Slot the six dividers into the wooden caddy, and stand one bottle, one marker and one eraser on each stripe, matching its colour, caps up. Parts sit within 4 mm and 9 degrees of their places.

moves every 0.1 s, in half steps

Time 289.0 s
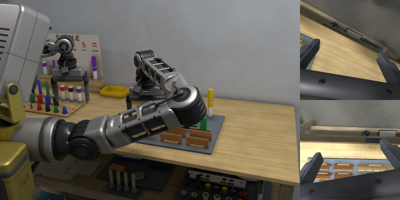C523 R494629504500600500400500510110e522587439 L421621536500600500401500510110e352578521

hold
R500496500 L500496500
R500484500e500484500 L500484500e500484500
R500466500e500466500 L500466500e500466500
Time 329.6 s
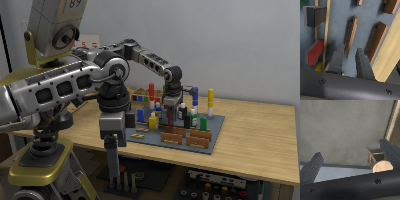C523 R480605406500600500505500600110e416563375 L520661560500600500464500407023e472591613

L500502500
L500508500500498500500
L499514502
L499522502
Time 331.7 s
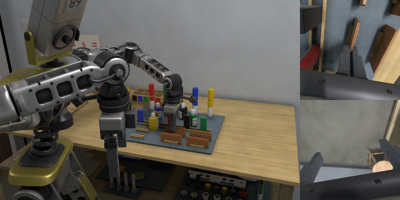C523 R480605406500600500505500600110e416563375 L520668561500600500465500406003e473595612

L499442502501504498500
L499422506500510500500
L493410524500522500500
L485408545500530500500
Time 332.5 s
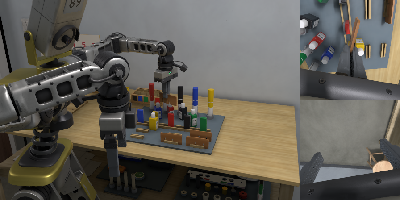C523 R480605406500600500505500600110e416563375 L513637582500600500434500425003e456587623

L468466602500536500500
L467472603502536501500
L467478603502534501500
L466480605500534500500
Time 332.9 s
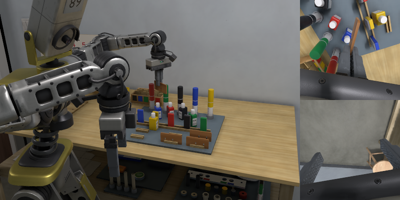C523 R480605406500600500505500600110e416563375 L506631604500600500417500445003e440588628

L466484605500536500500
L466488605502536501500
L466492605502536501500
L466494608500536500500e464512502
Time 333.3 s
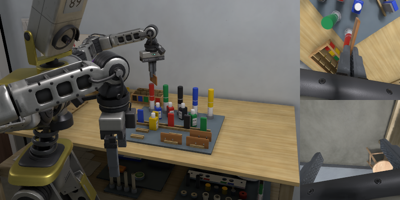C523 R480605406500600500505500600110e416563375 L498629627500600500405500468003e429590630

L465498607501536498500e468512500
L465502607503534499500e477510500
L466510605502534501500e485504498
L467518603502536501500e492502498
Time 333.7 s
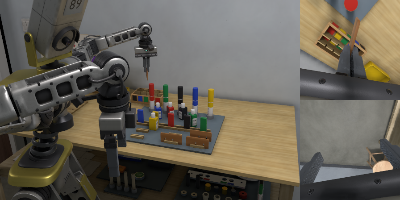C523 R480605406500600500505500600110e416564375 L490630650500600500400500493003e423592630

L469530600503536499500e497500498
L471544597501536498500e503500499
L473564584503536499500
L480578569503534499500
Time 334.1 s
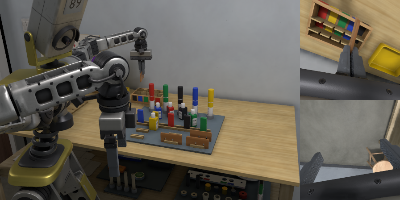C523 R480605406500600500505500600110e416563375 L484641670500600500402500519003e423592630

L487580546502530501500
L493572524502526501500
L497552510501518498500
L500532504501510498500
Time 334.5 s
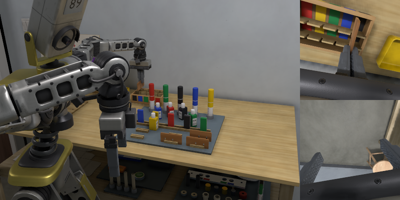C523 R480605406500600500505500600110e416563375 L483654674500600500406500534003e426592630

L500514500500504500500
L501504498
hold
hold
L502504501500502500500
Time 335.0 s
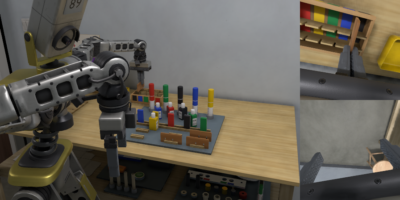C523 R480605406500600500505500600110e416563375 L483656675500600500407500536003e426592630

L502508501
L500510500
L500510500
L500512500
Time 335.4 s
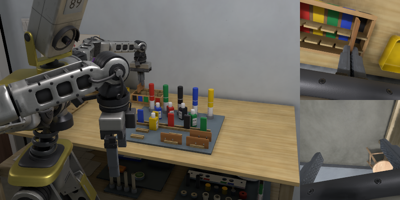C523 R480605406500600500505500600110e416563375 L483658675500600501407500537003e427592630

L500514500
L500518500
L500522500
L500526500
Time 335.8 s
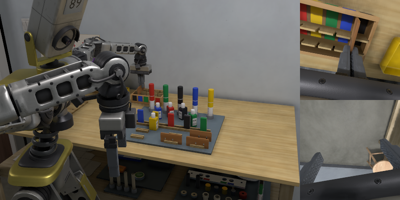C523 R480605406500600500505500600110e416563375 L483662675500600500407500537003e428592630

L500530500
L500528500
L500526500
L500518500
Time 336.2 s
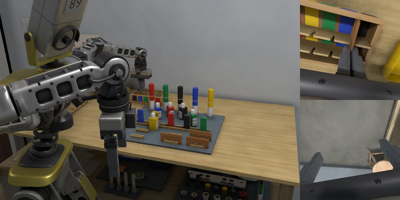C523 R480605406500600500505500600110e416563375 L483668675500600500407500537003e430592630

L500512500
L500506500
hold
hold
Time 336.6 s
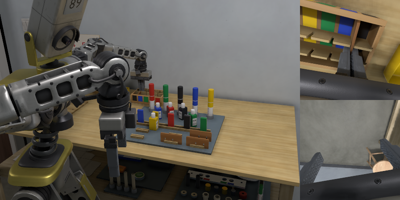C523 R480605406500600500505500600110e416563375 L483669675500600500407500537003e430592630

L500500500500500500510
hold
hold
hold
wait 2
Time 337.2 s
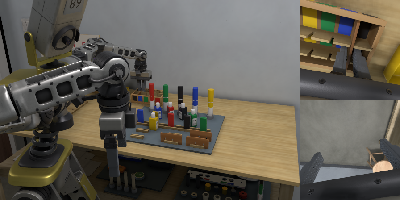C523 R480605406500600500505500600110e416563375 L483669675500600500407500537013e430592630

L500486500
L500470500
L499450497500492500500
L502434492500484500505
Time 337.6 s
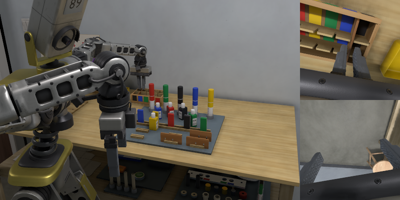C523 R480605406500600500505500600110e416563375 L483661674500600500406500533013e428592630

L507418476500476500500
Re501500498 L510412459499472502504e472504500
L515420439499470502500
L521434422500468500500
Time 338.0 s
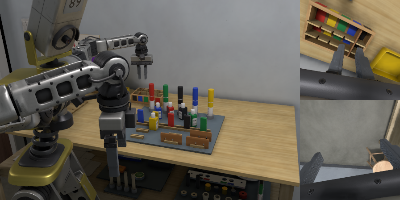C523 R480605406500600500505500600110e416563375 L486644664500600501401500513022e422592630

L521452410500468500500
L523464402497468501500
L525478399497468501500
L527486395497468501500
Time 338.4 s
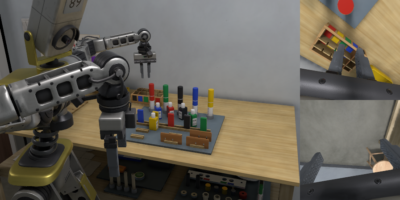C523 R480605406500600500505500600110e416563375 L491637643500600501401500489022e420592630

L527494395500468500500
L525500394500468500500
L526504392497468501500
L527506395497468501500
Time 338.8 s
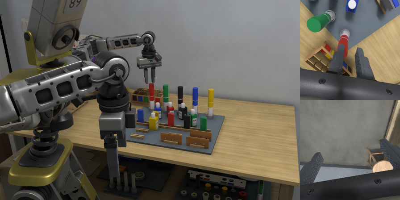C523 R480605406500600500505500600110e416563375 L496636620500600501406500466022e424591630

L527510395498468499500
L526512397498468499500
L526512397498468499500
L526514397499468502500
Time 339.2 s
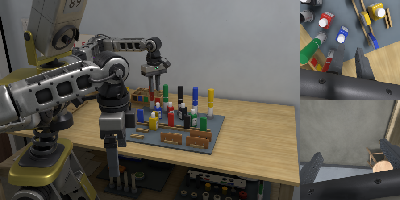C523 R480605406500600500505500600110e416563375 L502639598500600500416500445022e435589629

Re502500501 L526514397500466500500e572486484
L526514397500466500500
L526512397498468499500
L524518396498468499500
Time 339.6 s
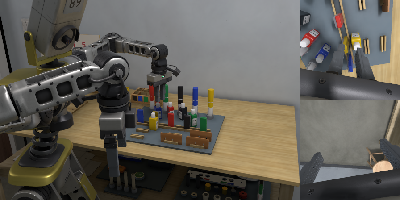C523 R480605406500600500505500600110e416563375 L507642576500600500432500427022e452587625

L525524399500468500500
L526530401500468500500
L524538408500468500500
L520546414498468499500e568506447
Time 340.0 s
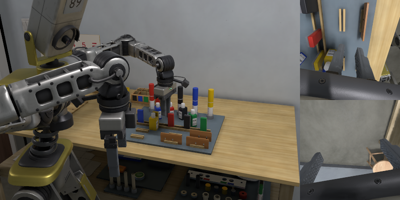C523 R480605406500600500505500600110e416563375 L512648557500600501448500415022e470587615

L515554435498472499500
L511554458498478499500
L506544478500486500500
L502526492500492500500
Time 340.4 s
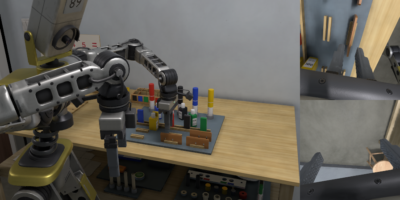C523 R480605406500600500505500600110e416563375 L515660546499600500464500407022e478590607

L501512498
hold
hold
hold
L500506500500498500500
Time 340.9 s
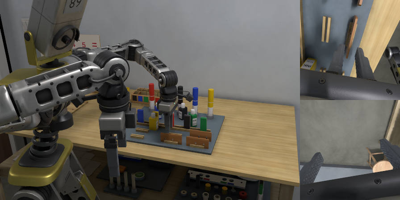C523 R480605406500600500505500600110e416563375 L515661546500600500464500407022e478591607

L500516500
L499524502
L500528500499500497500
L500528500
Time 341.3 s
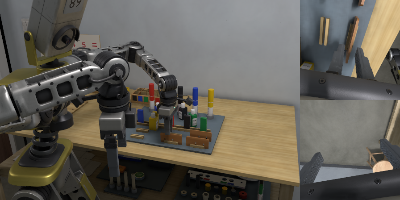C523 R480605406500600500505500600110e416563375 L514666546500600500465500406022e478593607

L500526500500500500500
L500520500
L500514500
L500508500
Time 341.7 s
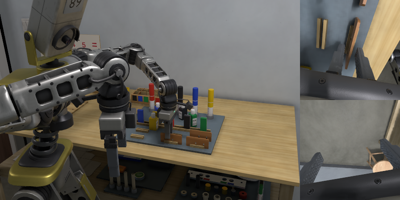C523 R480605406500600500505500600110e416563375 L514670546500600500465500406022e479595606

L500504500
hold
hold
L500500500500500500478
hold
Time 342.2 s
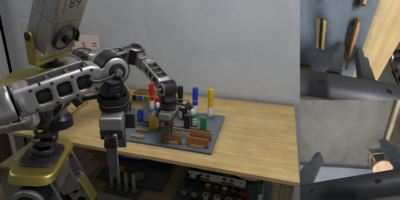C523 R480605406500600500505500600110e416563375 L514670546500600500465500406020e479595606

hold
hold
hold
hold
L500486500
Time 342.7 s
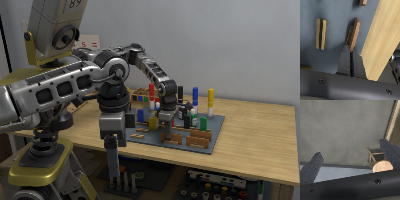C523 R480605406500600500505500600110e416563375 L514670546500600500465500406003e479595606

L500470500500502500500
L500446504500510500500
L498426511500518500500
Re500500500 L497412524500524500500e478458522
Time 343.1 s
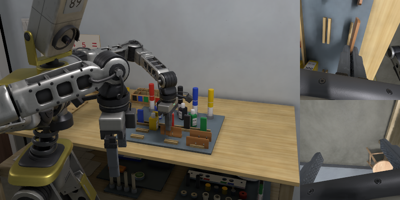C523 R480605406500600500505500600110e416563375 L514659548501600500459500409003e477591608

L495408539500528500500
L491414558500532500500
L489424573502532501500
L490436584502532501500
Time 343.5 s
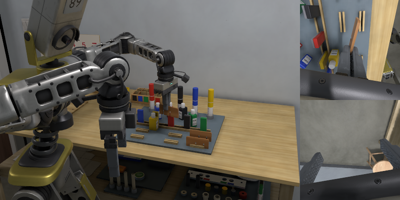C523 R480605406500600500505500600110e416563375 L513641559501600500439501420003e468584616

L488448591499532502500
L487458597500530500500
L487466601500530500500
L487474604502532501500
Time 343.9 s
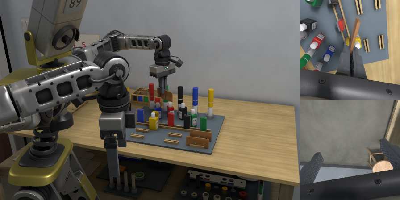C523 R480605406500600500505500600110e416563375 L510631580501600499423500436003e453585624

L487480604502532501500
L486484606502532501500
L486488606500532500500
L486492606501532498500
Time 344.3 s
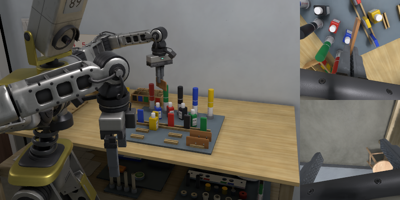C523 R480605406500600500505500600110e416563375 L507627603500600499410500456003e441587628

L486494606501532498500
L486498606502532501500
L486502606502532501500
L488506607503532499500
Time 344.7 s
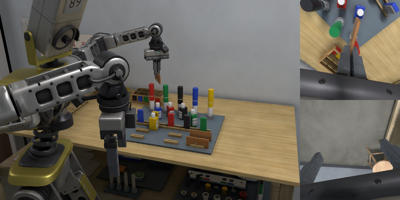C523 R480605406500600500505500600110e416564375 L504627625500600499402500478003e434589629

L486510606501532498500
L486518606500532500500
L487526604502532501500
L489538598503532499500
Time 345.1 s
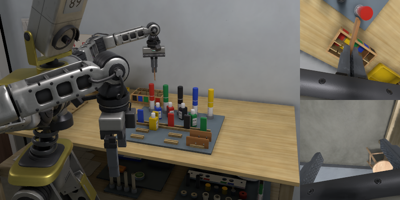C523 R480605406500600500505500600110e416564375 L501630648500600499400500501003e433589630

L490552592501532498500
L491566578501532498500
L493578563503532499500
L497578540503528499500
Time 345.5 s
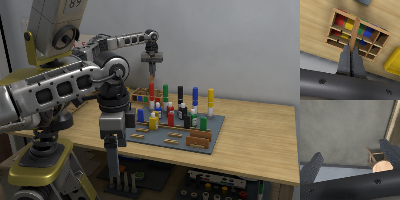C523 R480605406500600500505500600110e416564375 L499644665500600499403500524003e436590629

L498568522501522498500
L499548509500516500500
L501530503500510500500
hold
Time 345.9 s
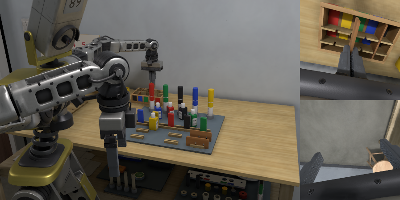C523 R480605406500600500505500600110e416563375 L498655669500600500407500536003e439591629

L500504500
hold
hold
L501504498
L501508498502500501500
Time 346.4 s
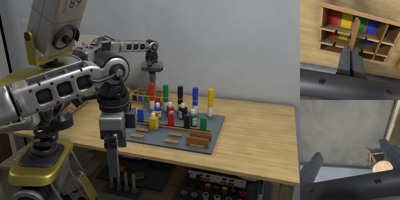C523 R480605406500600500505500600110e416563375 L498656669500600500407501536003e439591629

L501510498
L500510500
L500512500
L500514500
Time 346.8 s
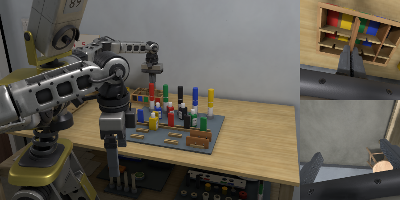C523 R480605406500600500505500600110e416563375 L499658668500600500407500536003e439592629

L500518500
L500522500
L500526500
L500530500
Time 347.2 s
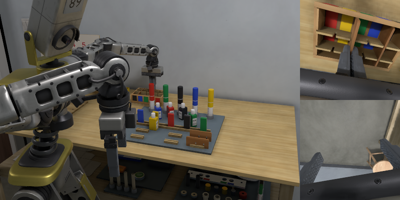C523 R480605406500600500505500600110e416563375 L499663668500600500407500536003e440593628

L500530500
L499526502
L500518500
L500512500
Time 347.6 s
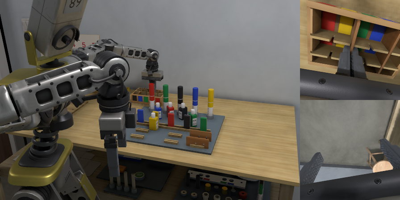C523 R480605406500600500505500600110e416563375 L499669668500600500407500536003e442594628

hold
hold
hold
L500500500500500500510
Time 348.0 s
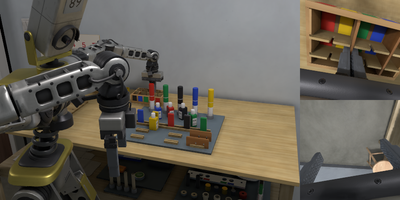C523 R480605406500600500505500600110e416563375 L499669668500600500407500536003e442594628

hold
hold
hold
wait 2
L500486500
